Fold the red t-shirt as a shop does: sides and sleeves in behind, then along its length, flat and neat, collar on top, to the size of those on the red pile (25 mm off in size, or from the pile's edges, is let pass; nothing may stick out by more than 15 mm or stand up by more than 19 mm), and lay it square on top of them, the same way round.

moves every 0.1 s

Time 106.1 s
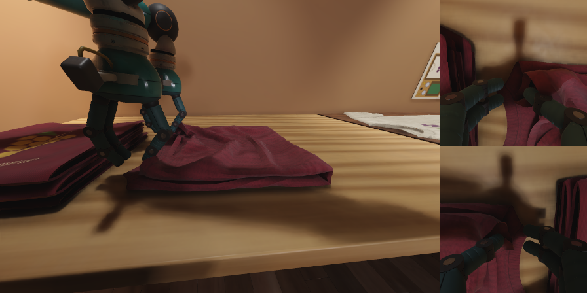C522 R463526301486599499401486491025t500479645i512521646m488520646e544458286 L459526348487599499599513509025t500522645i512480646m488480647e406454308 E515522

R493494500499500507500 L493493499499500508500
R495489499 L494489499
R497483499 L497484500
R500478500500500499500 L500478500500500498500
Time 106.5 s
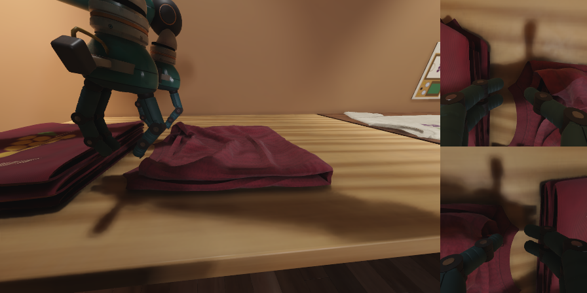C522 R460521300480598498402480491026t500478645i512521647m488521646e545457286 L456521348480598498597520509026t500522645i512479647m488479646e408452308 E515522

R503476501501500497500 L502476500500500497500e496487496
R502484500 L503484500
R500495499500500499500 L502494500500500499500
hold
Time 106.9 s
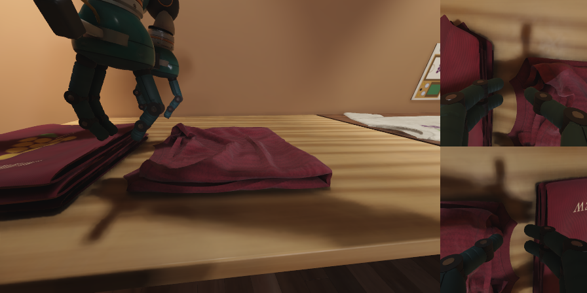C522 R461516300482598499402482491026t500478645i512521647m488521646e545453285 L457515348482598498598518509026t500522645i512479647m488479646e407449307 E515522

R500500501
R502499501 L501500500
R509498501500500499500 L508499500500500499500
R517498502 L517498500
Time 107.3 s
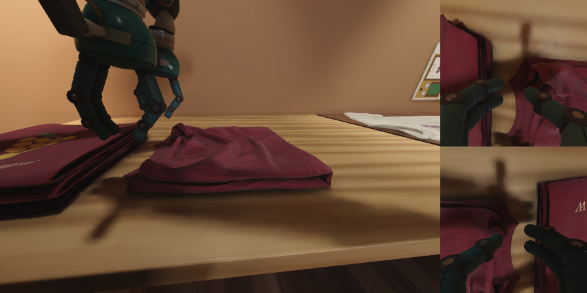C522 R463515301483599499402483491026t500478645i512521647m488521646e546452285 L459515348483599498598517509026t500522645i512479647m488479646e408449307 E515522

R523497503500500498500 L524497500500501498500
R527497504500500498500 L527496500
R530497504500500498500 L530496500501500498500
R533497504500500497500 L533497500501500497500
